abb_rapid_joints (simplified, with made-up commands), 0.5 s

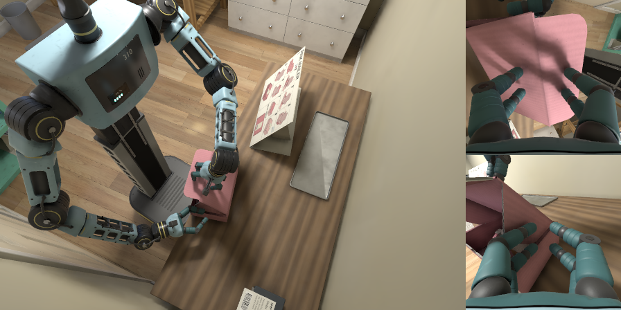R joints 5 39 -50 70 -3 41 129, 432 -139 96, 59 80 -15, 78 -60 -16, 18, tips 18 -17 131, 19 17 131, -19 17 131, -19 -17 131. L joints 49 5 -68 72 67 -98 72, 383 -33 184, -36 -8 -93, -91 -19 37, 58, tips 18 37 131, 19 -37 131, -19 -37 131, -19 37 131. Torso joints 884. Base. Camera 668 -311 1113, -24 40 -89, 85 53 0
T_ROB_R: MoveAbsJ [4.7,39.4,-50.1,69.7,-3.1,41.1,129.3], v10, fine, tool0;
T_ROB_R: g_MoveTo 17.6;
T_ROB_R: Set_thumb [18.2,-16.9,131.1];
T_ROB_R: Set_index [18.6,16.9,131.0];
T_ROB_R: Set_middle [-18.6,17.1,130.7];
T_ROB_R: Set_ring [-18.6,-16.9,131.0];
T_ROB_L: MoveAbsJ [49.1,5.0,-67.6,72.3,66.6,-98.5,71.9], v10, fine, tool0;
T_ROB_L: g_MoveTo 57.8;
T_ROB_L: Set_thumb [18.3,37.3,131.0];
T_ROB_L: Set_index [18.6,-36.8,131.3];
T_ROB_L: Set_middle [-18.6,-36.6,131.0];
T_ROB_L: Set_ring [-18.6,37.2,131.2];
Set_torso [884.0];
Set_base [0.0,0.0,0.0];

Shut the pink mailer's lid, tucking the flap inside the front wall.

T_ROB_R: MoveAbsJ [4.7,38.8,-50.1,69.0,-3.4,40.8,128.6], v10, fine, tool0;
T_ROB_R: Set_index [18.6,16.7,131.0];
T_ROB_R: Set_middle [-18.6,17.2,130.4];
T_ROB_R: Set_ring [-18.6,-17.5,131.6];
T_ROB_L: MoveAbsJ [46.1,8.0,-69.4,84.0,59.4,-96.2,87.1], v100, fine, tool0;
T_ROB_L: Set_thumb [18.2,36.9,131.0];
T_ROB_L: Set_index [18.6,-36.2,131.2];
T_ROB_L: Set_middle [-18.6,-37.3,130.7];
T_ROB_L: Set_ring [-18.6,37.1,131.3];
Set_base [0.1,-0.2,0.0];
